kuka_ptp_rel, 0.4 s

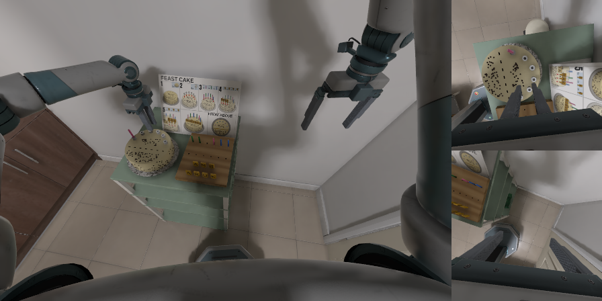R joints 141 -16 145 122 -129 -44 -63, 492 -347 332, -1 0 -100, 0 -100 0, 128. L joints 87 41 -98 82 88 -80 119, 690 303 168, 0 1 -100, 98 -22 0, 28. Torso joints 857. Base. Camera 130 -3 713, 59 -4 -81, -6 -100 0

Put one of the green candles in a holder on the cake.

R: PTP_REL {A1 -0.07, A2 0.04, A3 0.05, A4 0.01, A5 0.08, A6 0.10, A7 -0.05}
L: PTP_REL {A1 -2.65, A2 -9.36, A3 -0.58, A4 -3.06, A5 -1.82, A6 1.87, A7 6.73}
